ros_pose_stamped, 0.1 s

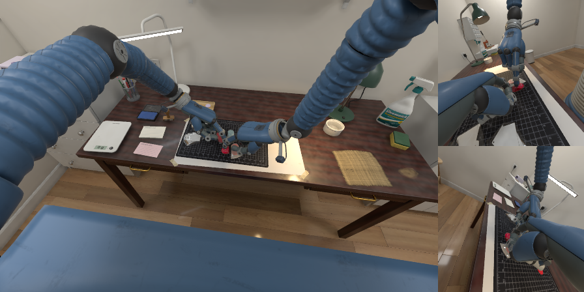R 638 -35 32, 13 5 -99, 43 90 10, 0, tips 56 124 151, 50 175 193, 9 64 103, -19 60 95. L 707 165 7, -26 -12 -96, -13 99 -9, 0, tips 56 -124 151, 50 -174 194, 9 -65 103, -18 -60 95. Camera 100 13 704, 64 9 -76, 15 -99 0
right_pose: {position: {x: 0.6382, y: -0.0347, z: 0.0319}, orientation: {x: 0.222, y: 0.973, z: 0.037, w: 0.058}}
right_gripper: {position: 0.0000}
right_thumb: {thumb_x: 0.0556, thumb_y: 0.1239, thumb_z: 0.1509}
right_index: {index_x: 0.0498, index_y: 0.1754, index_z: 0.1929}
right_middle: {middle_x: 0.0093, middle_y: 0.0642, middle_z: 0.1031}
right_ring: {ring_x: -0.0185, ring_y: 0.0599, ring_z: 0.0948}
left_pose: {position: {x: 0.7070, y: 0.1653, z: 0.0071}, orientation: {x: 0.061, y: -0.987, z: 0.055, w: 0.136}}
left_gripper: {position: 0.0000}
left_thumb: {thumb_x: 0.0560, thumb_y: -0.1237, thumb_z: 0.1513}
left_index: {index_x: 0.0499, index_y: -0.1743, index_z: 0.1936}
left_middle: {middle_x: 0.0093, middle_y: -0.0646, middle_z: 0.1031}
left_ring: {ring_x: -0.0179, ring_y: -0.0601, ring_z: 0.0952}

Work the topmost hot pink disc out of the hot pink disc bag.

right_pose: {position: {x: 0.6382, y: -0.0349, z: 0.0314}, orientation: {x: 0.222, y: 0.973, z: 0.035, w: 0.057}}
right_thumb: {thumb_x: 0.0555, thumb_y: 0.1239, thumb_z: 0.1508}
right_index: {index_x: 0.0492, index_y: 0.1747, index_z: 0.1933}
right_middle: {middle_x: 0.0093, middle_y: 0.0642, middle_z: 0.1032}
right_ring: {ring_x: -0.0185, ring_y: 0.0600, ring_z: 0.0947}
left_pose: {position: {x: 0.7069, y: 0.1655, z: 0.0065}, orientation: {x: 0.060, y: -0.988, z: 0.053, w: 0.136}}
left_thumb: {thumb_x: 0.0560, thumb_y: -0.1239, thumb_z: 0.1511}
left_index: {index_x: 0.0509, index_y: -0.1742, index_z: 0.1935}
left_middle: {middle_x: 0.0094, middle_y: -0.0646, middle_z: 0.1030}
left_ring: {ring_x: -0.0179, ring_y: -0.0602, ring_z: 0.0950}
